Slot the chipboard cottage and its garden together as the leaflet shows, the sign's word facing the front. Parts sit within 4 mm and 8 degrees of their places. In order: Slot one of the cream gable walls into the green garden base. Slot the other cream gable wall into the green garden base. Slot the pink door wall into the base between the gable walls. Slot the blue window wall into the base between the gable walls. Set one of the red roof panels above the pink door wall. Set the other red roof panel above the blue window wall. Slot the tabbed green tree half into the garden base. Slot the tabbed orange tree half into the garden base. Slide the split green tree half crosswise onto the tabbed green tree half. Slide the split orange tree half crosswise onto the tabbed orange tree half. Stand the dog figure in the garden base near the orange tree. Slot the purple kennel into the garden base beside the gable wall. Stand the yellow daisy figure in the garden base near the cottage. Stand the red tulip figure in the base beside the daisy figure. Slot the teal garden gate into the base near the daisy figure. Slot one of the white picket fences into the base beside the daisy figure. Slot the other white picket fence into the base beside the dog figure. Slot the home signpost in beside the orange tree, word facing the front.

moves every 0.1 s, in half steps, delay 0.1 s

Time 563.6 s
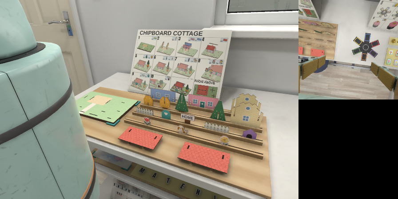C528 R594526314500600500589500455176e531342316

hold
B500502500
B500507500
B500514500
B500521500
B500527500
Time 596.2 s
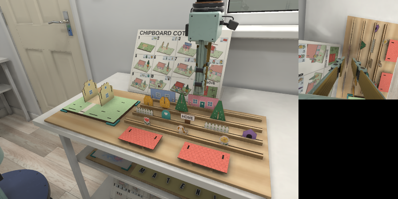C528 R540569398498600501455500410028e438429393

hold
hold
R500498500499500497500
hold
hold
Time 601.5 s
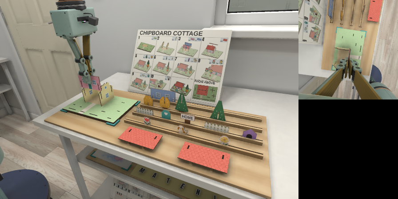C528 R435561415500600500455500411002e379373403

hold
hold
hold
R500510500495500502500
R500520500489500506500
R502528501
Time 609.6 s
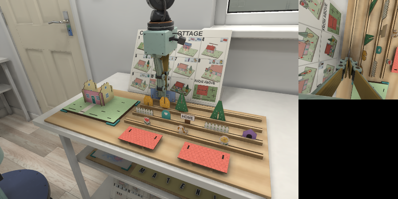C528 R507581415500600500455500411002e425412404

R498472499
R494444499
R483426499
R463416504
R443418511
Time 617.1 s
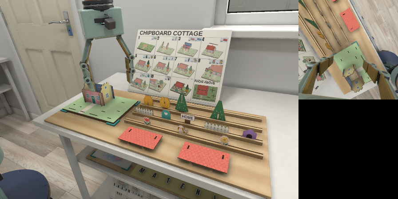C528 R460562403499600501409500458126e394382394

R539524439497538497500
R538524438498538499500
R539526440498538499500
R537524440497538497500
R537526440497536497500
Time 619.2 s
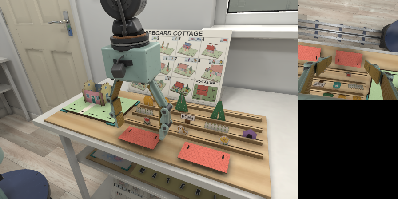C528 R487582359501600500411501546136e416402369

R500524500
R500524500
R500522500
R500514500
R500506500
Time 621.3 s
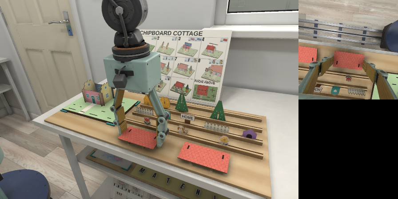C528 R487587359501600500411501546119e419405369

R459452530503500499500
R440448544511500494500
R430450551521498492500
R432456551528498490500
R437462549529500493500
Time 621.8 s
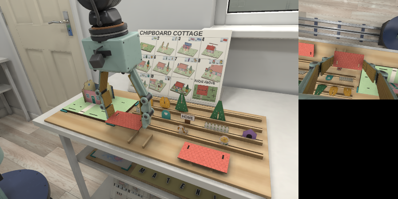C528 R475575368506600506411503545119e406392372

R440466548529500493500
R439466550527498492500
R441466551528498490500
R441468551528498490500
R440470553528498490500
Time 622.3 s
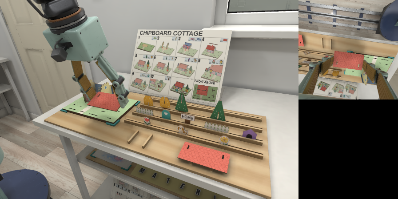C528 R458565381516595526411502546119e390380369

R436472562528498490500
R431476569531498489500
R433484576528498490500
R438498580521498492500
R454520578512498497500
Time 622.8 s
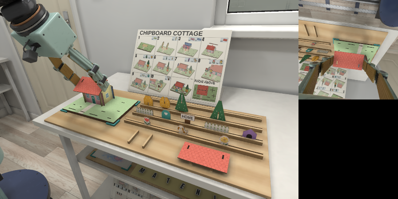C528 R441558397526585546411502546119e382375367

R472538571
R490544554
R501534533
R505520513
R505508504
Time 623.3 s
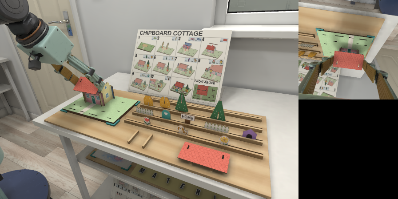C528 R434566413527582550411501546119e391380374

hold
hold
hold
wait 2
R502508505
R505514509502500501500
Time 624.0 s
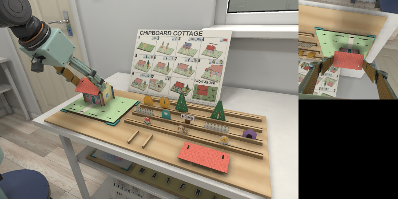C528 R434567414527582551411501546119e393381373

R505512509
R502506505
R500504504500500500500
R501506503
hold
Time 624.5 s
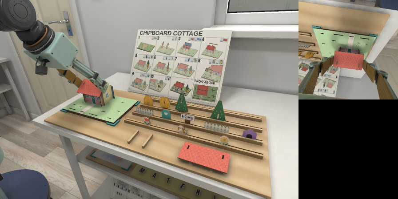C528 R435570416526582552411500546119e396384374

hold
hold
R501504503
R503506503
hold
hold
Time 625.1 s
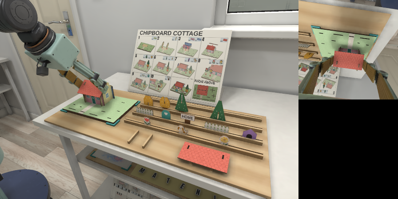C528 R436571416526582552411500546119e397385375

R499502502
hold
hold
R500500500
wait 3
R500500500500500500515
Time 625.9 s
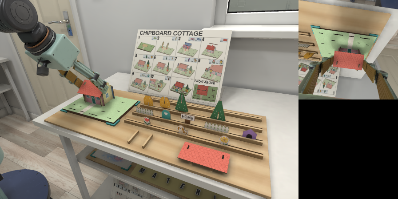C528 R436571416526582552411500546119e397385375

hold
hold
hold
hold
R498492495
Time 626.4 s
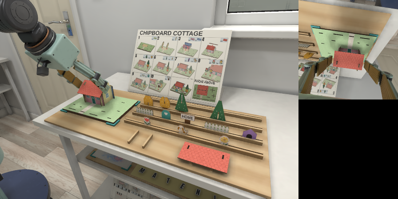C528 R436571416526582552411500546134e397385375

R496480485
R497460466
R506446446499500502503
R526450429494500504500
R550466419489500506500
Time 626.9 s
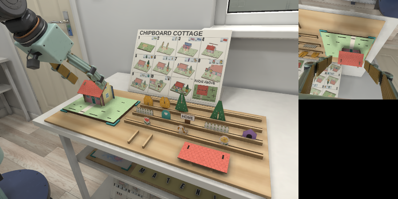C528 R436562407526582551411500546137e388379370

R570488419483500508500
R580502421483500508500
R587516429482500507500
R591522430480500507500
R592526437480502507500
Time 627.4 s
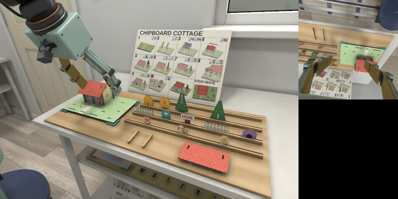C528 R452560389520589542411499545137e387378365

R594530438480502507500
R592532442481502505500
R593534444481502505500
R593534444479502504500
R593534444479502504500
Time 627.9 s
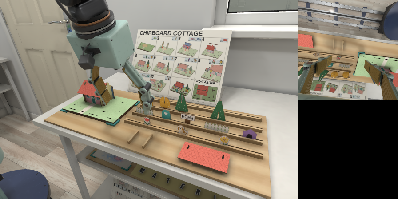C528 R478569371511596527411498545137e401390363

R593532444479502504500
R595532445481502505500
R596530443481500503500
R595528441480500502500
R594524442480500502500
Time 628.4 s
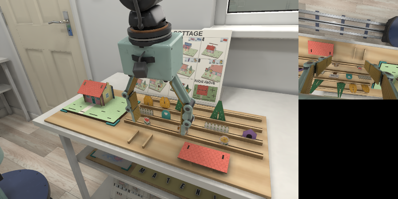C528 R503576355504599513411498545137e418406362

R594522442481502505500
R591518441484502502500
R583516444487500499500
R562512457
R541512474
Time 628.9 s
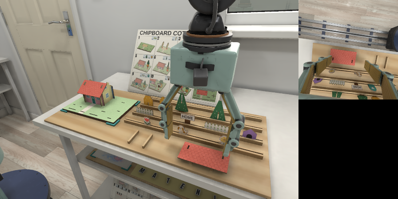C528 R525580340498600501411498545137e432425359

R519506486
hold
R502502501
hold
hold
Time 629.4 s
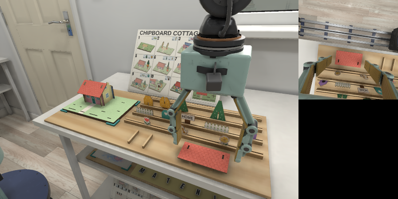C528 R529582337500600500411500545137e435429357

hold
hold
hold
R500506500
R500514500
R498524499
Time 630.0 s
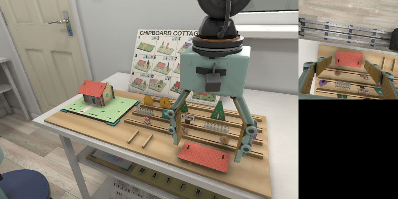C528 R529582337500600500411500545137e435429358

R498528499
R500524500
R499514502
hold
R500500500
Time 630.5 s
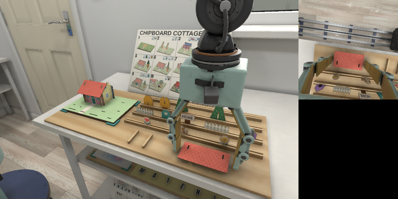C528 R529588338500600500411500545137e437432357

hold
R500500500500500500460
R500500500500500500460
R500500500500500500460
R500500500500500500460
R500500500500500500460
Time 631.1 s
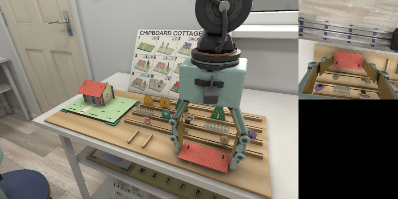C528 R529588338500600500411500545119e437432357

R500500500500500500490
R500500500500500500490
R500500500500500500490
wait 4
R500486500
R497472503500498500500
R484454513497490501500
R471448527497480503500
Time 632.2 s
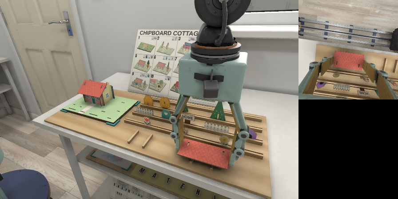C528 R528584338501600500410501544119e435430358

R463454534496470505500
R463468536494464508500
R464480539494462508500
R465482541494464508500
R467482542494464508500
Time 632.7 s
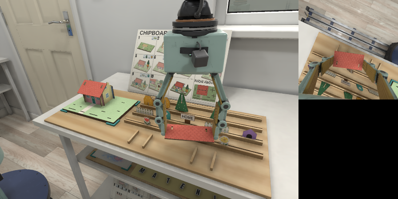C528 R519574347499600495401499515119e429418365

R467484542493464510500
R465484541495464511500
R467486542496464509500
R467488542496464509500
R468486545495464511500
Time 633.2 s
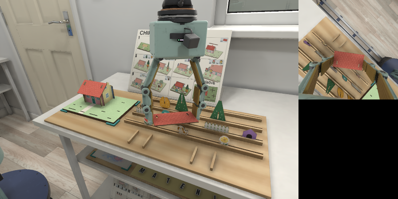C528 R511571357495599489401494485119e425411375

R468486543495464511500
R468490543497464512500
R467490542497464512500
R468488545497464512500
R468488545497464512500
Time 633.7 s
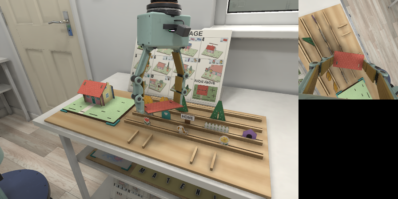C528 R501567370492598482415484450119e421406385

R468488545499464513500
R468490545498466514500
R470490544498466514500
R470490544498466514500
R468490545498466514500
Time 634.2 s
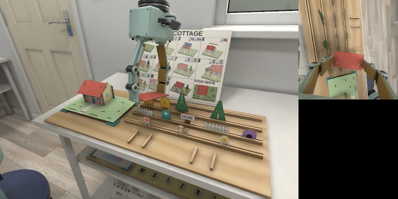C528 R493564382488596477439474425119e417402394

R468490545498464514500
R468490545498464514500
R468490545500466515500
R470490546500468515500
R470490546499466517500
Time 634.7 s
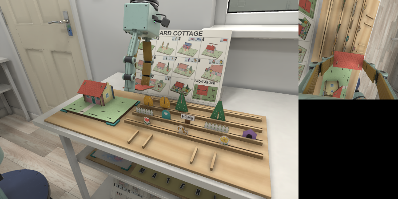C528 R484561394486594471470467410119e413399404

R468490545499466517500
R470490546499466517500
R468490543501468518500
R468492545501468518500
R468494545501468518500
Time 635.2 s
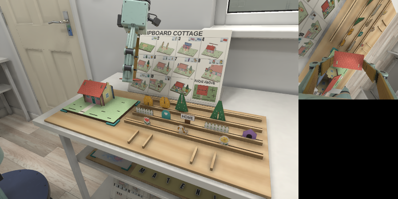C528 R476559406482592465505465406119e410398414

R468494545500468520500
R468492543500468520500
R467492542502468520500
R466494544502468520500
R466496544502468520500
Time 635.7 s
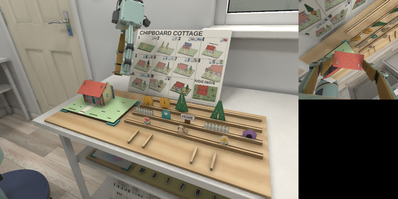C528 R467557418479589459539470413119e407398423

R466496544502468520500
R465496541502470520500
R463498541502470520500
R461500540501470522500
R460502537501470522500
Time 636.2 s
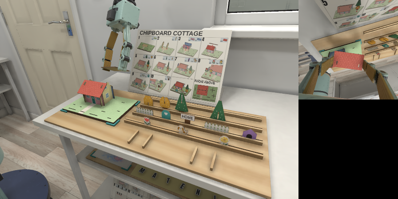C528 R458556429477586454568480430119e403398433

R458510532503470523500
R456520522503470523500
R457536503504474521500
R462548488504480517500
R471544481504488511500
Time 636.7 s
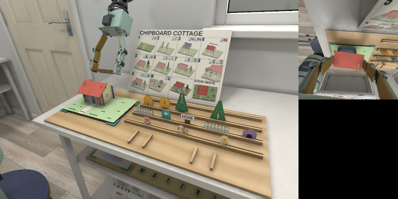C528 R447561434474582448587497451119e402401442

R485532485502494505500
R493514491
hold
hold
hold
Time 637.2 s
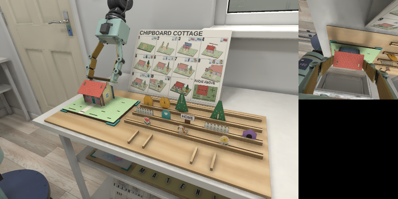C528 R443567431473581448589501455119e405403443

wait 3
R497508497500498496500
R496514494501496494500
R496512494
R497506497
R497506497
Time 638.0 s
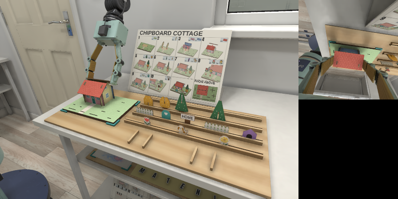C528 R443569431476582448590498456119e404403443

R498508495
R500508496499500497500
hold
hold
R502498501
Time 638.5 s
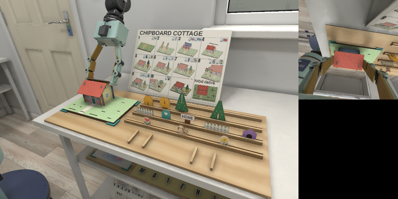C528 R443569430475582448590499456119e404403442

R503492503
R500492504
hold
hold
hold
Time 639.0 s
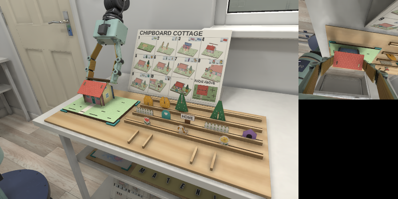C528 R443568431477582448590497456119e403402443

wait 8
R501500503
hold
hold
hold
R499502497499500502500
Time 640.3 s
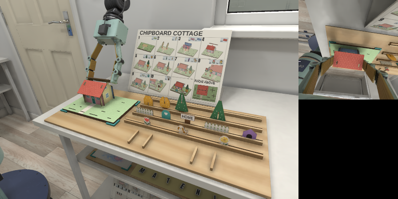C528 R443568431477582448590498456119e403402443

R497506497
R497508497499500502500
R499506497
R500504496
R500506496
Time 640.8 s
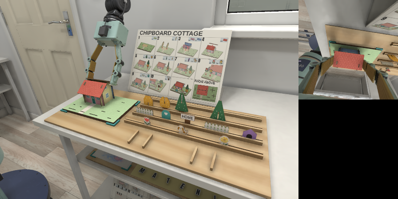C528 R443570431475581447590499456119e404404443

hold
R499506497
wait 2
R502498501
R502492505
R502492505
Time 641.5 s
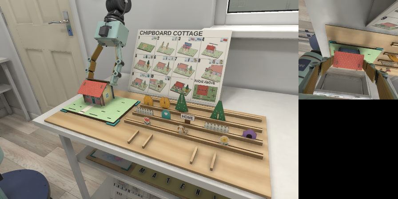C528 R443570431475581447590499456119e405404443

R501496503
hold
hold
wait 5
R499504497501502503500
R498506495501504503500
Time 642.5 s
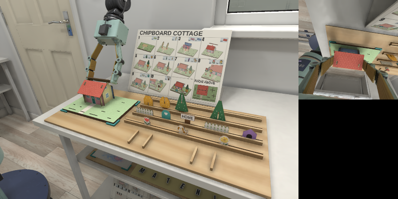C528 R443569431476581447590498456119e404403443

R499506493501504503500
R500504496
hold
R501504498
R499504497
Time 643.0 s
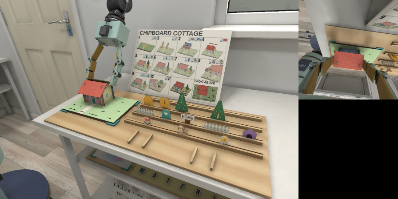C528 R443569430473581448589500454119e405404442

R497506497
hold
hold
R499498502
R502492505
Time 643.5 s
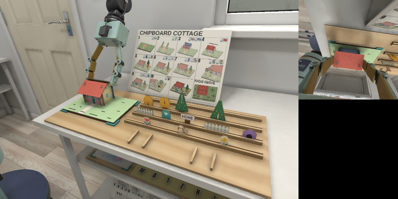C528 R443570430474581448589499455119e405404443

R503492503
hold
R500500500
hold
hold
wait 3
